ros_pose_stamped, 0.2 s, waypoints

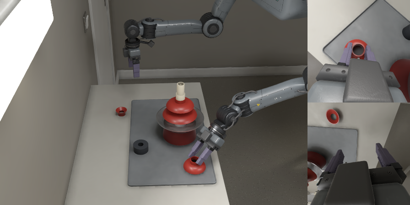R 537 -333 1041, 0 0 -100, 0 -100 0, 94. L 418 205 911, 69 24 -68, 33 -94 1, 37. Base. Camera 850 1208 1918, -21 -80 -56, -96 27 -2
right_pose: {position: {x: 0.5367, y: -0.3326, z: 1.0413}, orientation: {x: 1.000, y: 0.000, z: 0.000, w: 0.000}}
right_gripper: {position: 0.0940}
left_pose: {position: {x: 0.4180, y: 0.2045, z: 0.9112}, orientation: {x: -0.904, y: -0.154, z: -0.394, w: 0.064}}
left_gripper: {position: 0.0373}
base: {forward: 0.0000, left: 0.0000, turn_left: 0.000}

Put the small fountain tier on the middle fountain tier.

right_pose: {position: {x: 0.5366, y: -0.3322, z: 1.0412}, orientation: {x: 1.000, y: 0.000, z: 0.000, w: 0.000}}
left_pose: {position: {x: 0.4184, y: 0.2035, z: 0.9517}, orientation: {x: -0.909, y: -0.123, z: -0.396, w: 0.050}}
left_gripper: {position: 0.0278}
base: {forward: 0.0000, left: -0.0003, turn_left: 0.000}
